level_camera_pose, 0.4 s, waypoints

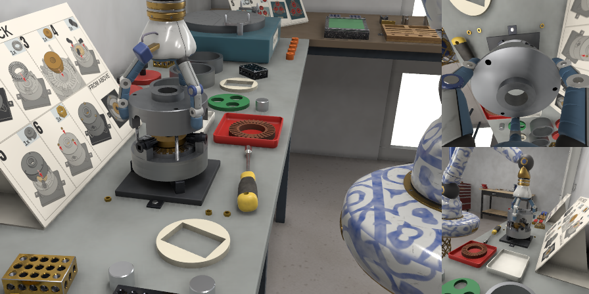R -86 289 769, -2 100 0, -68 -1 73, 125, tips 0 -70 147, 61 36 147, -61 35 147. Base. Camera 426, 0 42 91, 100 0 0
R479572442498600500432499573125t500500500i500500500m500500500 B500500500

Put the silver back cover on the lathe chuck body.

R479576442499600500432499573110t500531501i457475497m543475497
